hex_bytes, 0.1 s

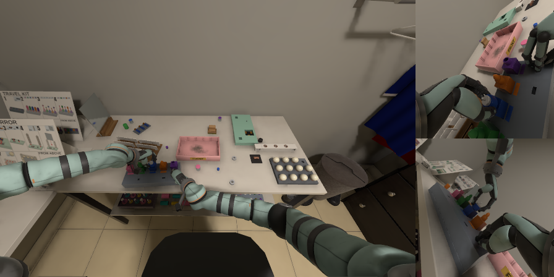R -161 621 324, -37 82 44, -52 -57 63, 0, tips 12 40 102, 20 41 105, 6 44 106. L -278 582 372, -1 100 -1, -41 -1 -91, 20, tips 13 -24 104, 19 -57 105, 6 -56 105. Base. Head 0 45. Camera 674, 0 73 68, 100 0 0

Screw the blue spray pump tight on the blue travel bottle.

800800800800800800FFF8008008008008008008008008007FF7FF7F6802805968EF080080080080480F800800800800800800800800800
